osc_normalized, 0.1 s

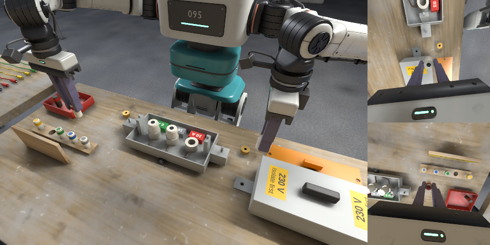R 527 -224 148, 0 -1 -100, 5 -100 1, 20. L 412 317 134, 0 0 -100, -100 -9 0, 34. Base. Camera 807 294 521, -65 -34 -68, -45 89 -2

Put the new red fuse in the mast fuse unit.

[-0.052, 0.164, 0.001, 0.000, 0.000, 0.000, 0.77, 0.000, 0.000, 0.000, 0.000, 0.000, 0.000, 0.62, 0.000, 0.000, 0.000]
